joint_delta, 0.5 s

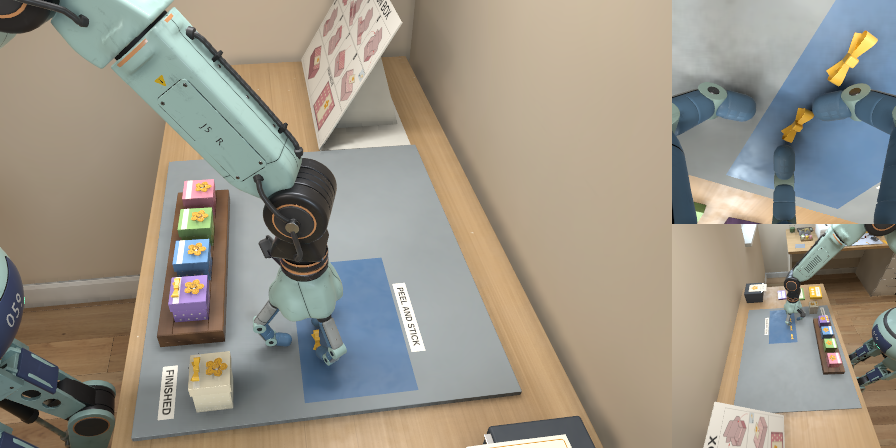R joints 18 42 92 3 39 -17, 510 -175 13, 1 -1 -100, 100 -6 1, 46, tips 0 -31 133, 27 16 133, -27 16 133. Torso joints 291. Base. Camera 442 -677 673, 15 74 -66, 98 -20 1

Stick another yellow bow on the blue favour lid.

R500503501500497500491t500503500i496498500m505497500 B500500500
